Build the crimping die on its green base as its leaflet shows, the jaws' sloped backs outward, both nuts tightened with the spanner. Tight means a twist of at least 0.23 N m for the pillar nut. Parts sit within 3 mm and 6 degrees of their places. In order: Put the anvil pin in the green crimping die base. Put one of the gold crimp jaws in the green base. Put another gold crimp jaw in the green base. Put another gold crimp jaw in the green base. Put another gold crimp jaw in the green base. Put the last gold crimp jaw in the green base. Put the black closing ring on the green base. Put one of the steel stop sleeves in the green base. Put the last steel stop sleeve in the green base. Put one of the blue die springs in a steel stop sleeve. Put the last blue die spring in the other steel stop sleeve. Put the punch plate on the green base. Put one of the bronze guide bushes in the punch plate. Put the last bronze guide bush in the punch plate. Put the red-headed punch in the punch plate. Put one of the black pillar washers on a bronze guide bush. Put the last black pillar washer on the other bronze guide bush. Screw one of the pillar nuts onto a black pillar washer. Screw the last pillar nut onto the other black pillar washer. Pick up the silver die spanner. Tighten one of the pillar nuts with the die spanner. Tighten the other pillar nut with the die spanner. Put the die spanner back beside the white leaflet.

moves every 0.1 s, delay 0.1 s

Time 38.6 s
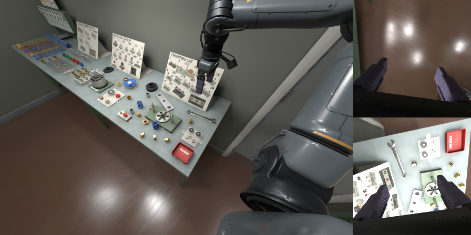C553 R533587362500600500442500418094e591509314 L369587209500600500443500418094e445513207 E445552

hold
R500499500 L500499500
R500496500e500496500 L500496500e500496500
R500492500e500491500 L500491500e500491500
R500487500e500487500 L500487500e500487500
R500484500e500484500 L500484500e500483500
R500480500e500480500 L500480500e500480500
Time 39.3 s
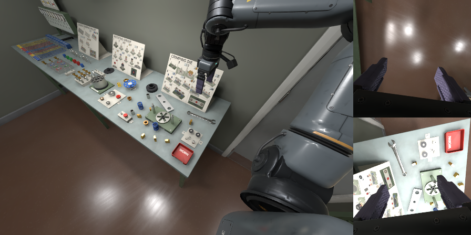C553 R531586362500600500443500417094e590508315 L369586207500600500444500417094e445512206 E445552

R500477500e499478499 L500476500e500478499
R500475500e499478498 L500475500e500478498
R500477500e499479499 L500478500e500479499
R500479500e500480500 L500479500e500480500
R500480500e500480500 L500480500e499480500
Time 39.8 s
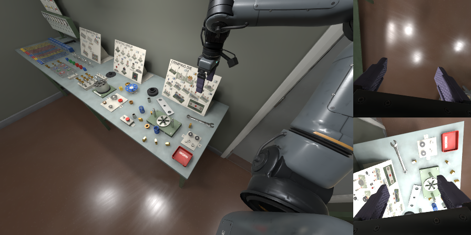C553 R532585363500600500443500418094e590508315 L369585209500600500443500418094e445511207 E445552

R500481500e500480501 L499481500e500480500
R500481500e500480501 L500481500e500480500
R500479500e500480500 L500479500e500480500
R500480500e500480500 L500480500e500480500
R500479500e500479500 L500480500e500480500
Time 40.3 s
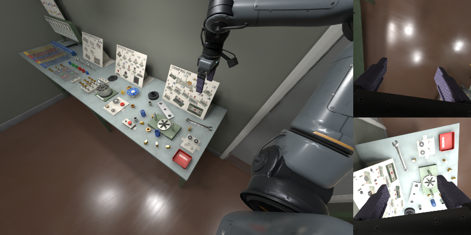C553 R531586363500600500444500417094e590509315 L369586207500600500444500417094e445512205 E445552

R500480500e500479500 L500480500e500480501
R500479500e500479500 L500479500e500479500
R500480500e500480500 L500480500e500479500
R500479500e500480500 L500479500e500480500
R500480500e500480500 L500480500e500480500
